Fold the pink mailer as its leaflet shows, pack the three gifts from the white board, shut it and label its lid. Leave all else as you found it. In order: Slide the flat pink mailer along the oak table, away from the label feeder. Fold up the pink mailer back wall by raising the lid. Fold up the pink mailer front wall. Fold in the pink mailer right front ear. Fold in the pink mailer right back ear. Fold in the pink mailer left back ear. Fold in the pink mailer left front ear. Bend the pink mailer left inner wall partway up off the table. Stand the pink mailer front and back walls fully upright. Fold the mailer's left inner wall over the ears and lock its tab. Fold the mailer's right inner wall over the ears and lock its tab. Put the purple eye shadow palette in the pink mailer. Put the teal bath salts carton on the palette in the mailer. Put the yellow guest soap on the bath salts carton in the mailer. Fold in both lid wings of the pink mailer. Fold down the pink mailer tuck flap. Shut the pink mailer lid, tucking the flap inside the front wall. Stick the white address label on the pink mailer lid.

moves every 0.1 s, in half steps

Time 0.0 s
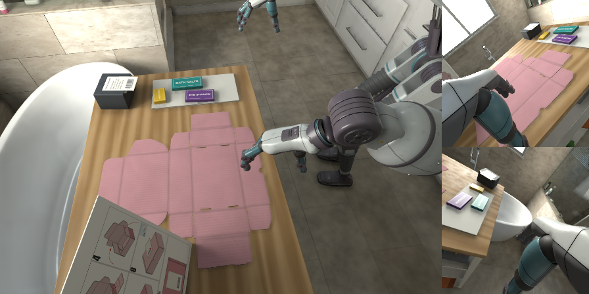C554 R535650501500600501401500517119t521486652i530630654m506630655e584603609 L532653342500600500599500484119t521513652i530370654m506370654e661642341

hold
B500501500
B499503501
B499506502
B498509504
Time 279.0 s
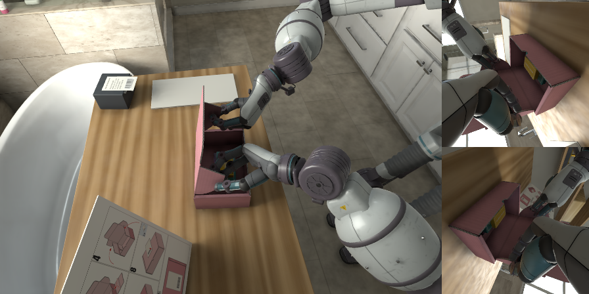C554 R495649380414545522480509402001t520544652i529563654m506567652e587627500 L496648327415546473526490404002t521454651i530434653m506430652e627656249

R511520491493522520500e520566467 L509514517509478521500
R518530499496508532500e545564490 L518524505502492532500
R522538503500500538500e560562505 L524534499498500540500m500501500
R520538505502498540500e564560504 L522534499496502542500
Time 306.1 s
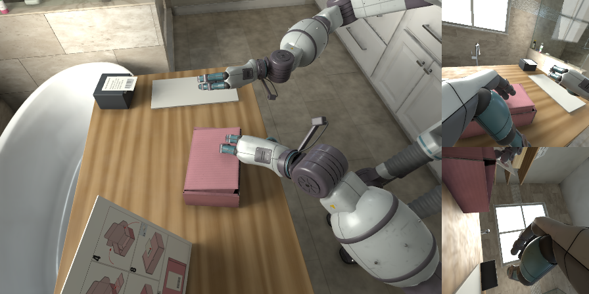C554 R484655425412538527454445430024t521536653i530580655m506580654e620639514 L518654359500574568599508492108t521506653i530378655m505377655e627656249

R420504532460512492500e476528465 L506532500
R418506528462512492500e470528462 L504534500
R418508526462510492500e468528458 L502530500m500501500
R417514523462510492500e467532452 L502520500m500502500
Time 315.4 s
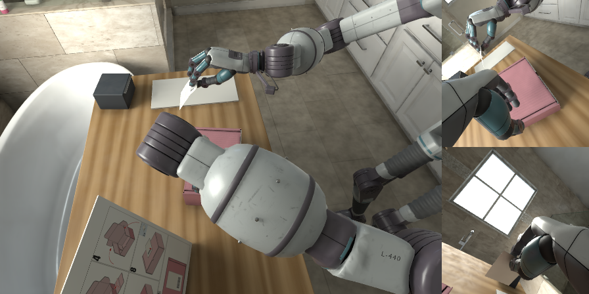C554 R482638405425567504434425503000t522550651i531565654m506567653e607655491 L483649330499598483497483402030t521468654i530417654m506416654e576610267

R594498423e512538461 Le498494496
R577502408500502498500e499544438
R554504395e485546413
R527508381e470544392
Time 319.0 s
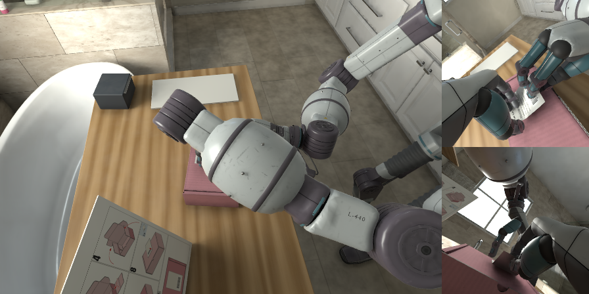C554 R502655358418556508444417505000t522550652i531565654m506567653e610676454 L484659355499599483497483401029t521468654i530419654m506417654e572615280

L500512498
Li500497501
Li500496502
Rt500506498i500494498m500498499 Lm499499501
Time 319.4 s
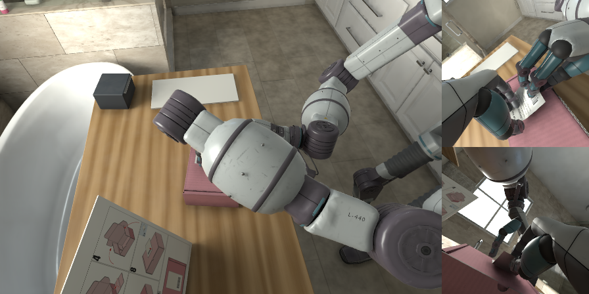C554 R502655358418556508444417505000t521549652i529565654m507566653e611676454 L484659355499599483497483401028t521468654i530420654m506417654e572615280

Rt500501500i501500500m499500500 L500514496i500495502
R496500502498500492500t500499500i500501500m500501500 Li501494501
R494504504497498480500m500502500e486494499 Li501493501m500499501
R492506504498496470500t500499500i500501500
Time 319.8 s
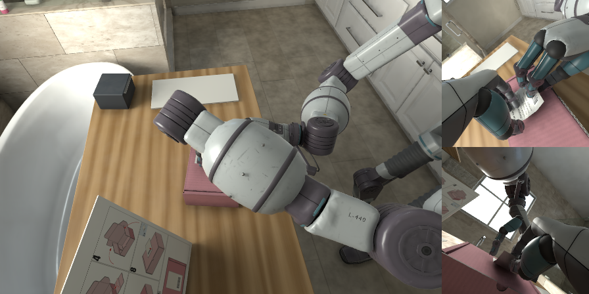C554 R502656358422563507437422506000t522548652i529566654m506568653e610676454 L484659355499599484497484401029t521468654i530419654m505417654e572615280

R490506503498496466500t500498500i500501500m500502500 Li500493502
R496504502498496472500t500494500i500505500m500505500 Li500492502m500498501
R504502500499498484500t499488500i500512500m500509501
R512502501t499485500i500512500m500510501 Li500492502m500498501
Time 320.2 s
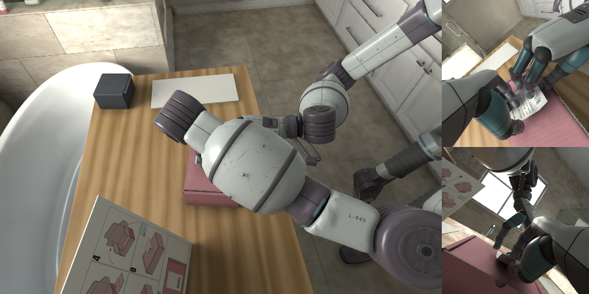C554 R503657359433574505426433505013t522541652i529574654m506574653e607675453 L484659355499599484497484401029t521468654i530419654m506417654e572615280

R512500499t499486500i501509500 Li500491502
R514500499t499492501m500504501
R512500499t500501501
R512502499t500505501
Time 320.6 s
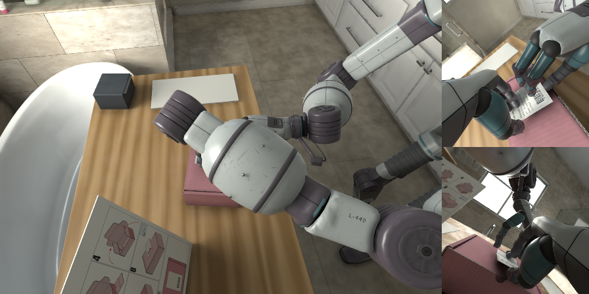C554 R506657358433574505426433505028t521532653i530580654m506580655e609676453 L484659355499599484497484401030t521468654i530418655m506416655e572615280

R512502499e504500502 Li500490501m501499501
R512502499e504500502
R512500499e504502502
R512502499e506504500
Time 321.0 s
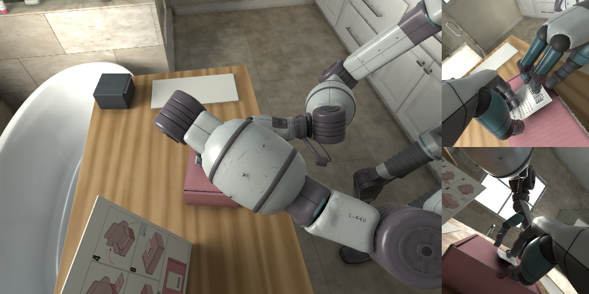C554 R509657358433574505426433505024t521536653i530580654m506580655e610676453 L484659355499599484497484401030t521468654i530417654m506417654e572615280

R512502499e506504500 Li500491502
R508502500e506502500 Lm500498501
R504502500e502500500
hold
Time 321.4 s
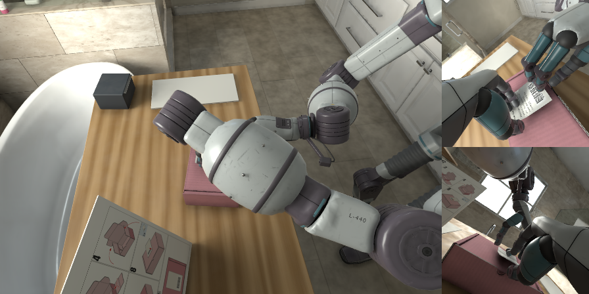C554 R511657358433574505426433505024t521536653i530580654m506580655e611677453 L484659354499599484497484401030t521468654i530416654m506417655e572615280

Lm499498501
hold
hold
hold
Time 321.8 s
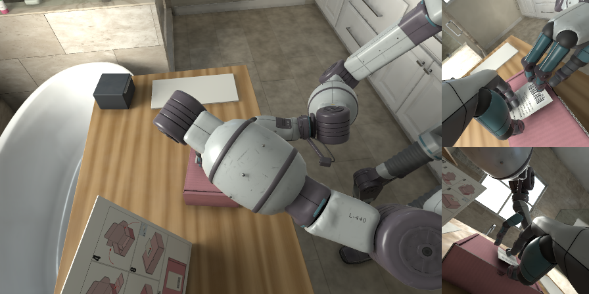C554 R511657358433574505426433505024t521536653i530580654m506580655e611677453 L484659354499599484497484401030t521468654i530417654m506417655e572615280

R496502502
hold
R496502502
hold
hold
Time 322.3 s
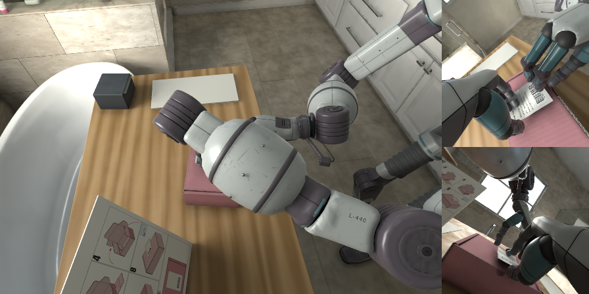C554 R510657358433574505426433505024t521536653i530580654m506580655e611676453 L484659354499599484497484401030t521468654i530417654m506417655e572615280

R530478504t500497500i500504500m500504500 L500512500
R559454513t500493500i500507500m500507500 L504510500
R566440538t500490500i500510500m500510500e514498529 L518510499i501492503
R548442565t500489500i500511500m500511500e509488553 L532510500i501492502m500499500
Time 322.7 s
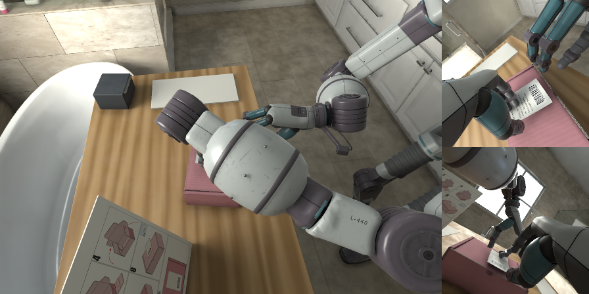C554 R520648363433574505426433505039t521528654i530588654m506588655e613677456 L486659354499599483497483401032t521468654i530415656m505415655e573616279

R535444582t500489500i500511500m500511500e508482567 L540512498i501494502
R531446586t500488500i500511500m500511500e512480569 L542516496i501495501m501501499
R529446586t500489500i500510500m500510500e512474571 L542516494i501495501
R528448580e510472569 L542518494i501496501m500501500
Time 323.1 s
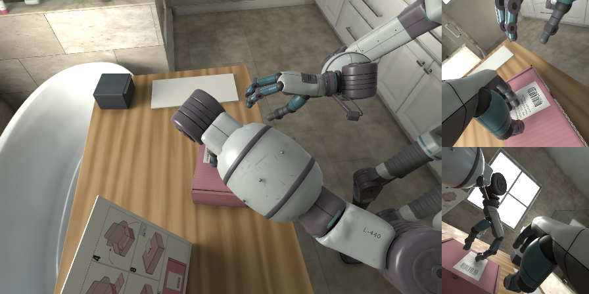C554 R527637380433574504426433505066t521515654i530601654m506601655e615673470 L493659354499599484497484401032t521468654i530414656m506416655e576619273

R517468551 L542518494i501496500
R505488520 L540518494i501497500
L540518494
L537516492
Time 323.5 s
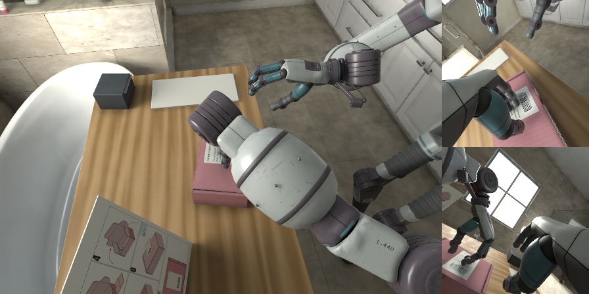C554 R528634385434575504426433505070t521513654i530603654m506603655e616670476 L501659354499599484497484401031t521468654i530416655m506417655e580621268

L526516495i501497501
L514514497
hold
L502514498i501496501
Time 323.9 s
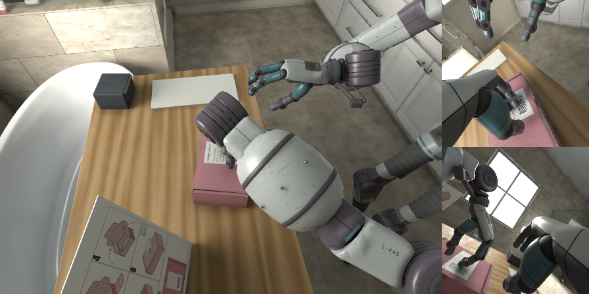C554 R528634385434575505426433505070t521513654i530603654m506603655e616670475 L503660354499599484497484401030t521468654i530417655m506417655e582622266

hold
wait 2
L506498498498502500500i501495501
L512484501498504500500
L524484499498504500500
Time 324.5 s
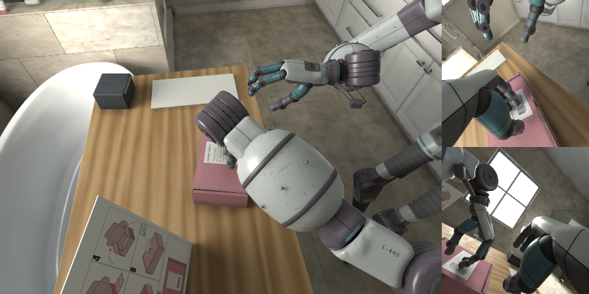C554 R528634384434575505426433505070t521513654i530603654m506603655e616671475 L504659353499599483496483401032t521468654i531413656m506417655e582622266

L534492498i499502500
L528510498i499504499
L512516499500502500500
L500520500
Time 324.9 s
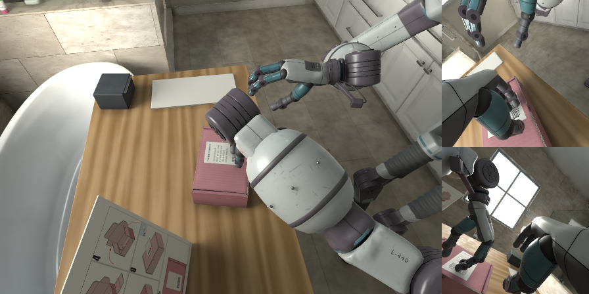C554 R528634384433574505426433505070t521513654i530603654m506603655e616670475 L509658353498599483495483402031t521468654i530416655m506417655e584623263

L498522500
hold
L498508498
L484490501e488484505
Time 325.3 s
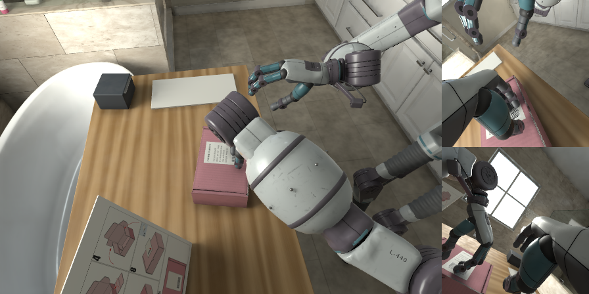C554 R528634385433575505426433505070t521513654i530603654m506603655e616670475 L509660353499599483494483402029t521468654i530418654m506418654e584624264

L466472504
L443470511
L431484514
L427504518
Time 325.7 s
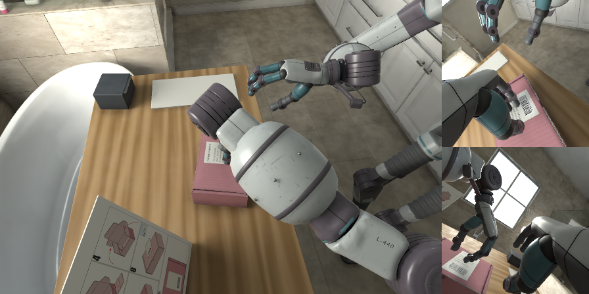C554 R528634384434575505426433505070t521513654i530603654m506603655e616670475 L499656355499599483494483402030t521468654i530417655m506417655e578619270

L429512514
L455520510
L480518503
L498518500
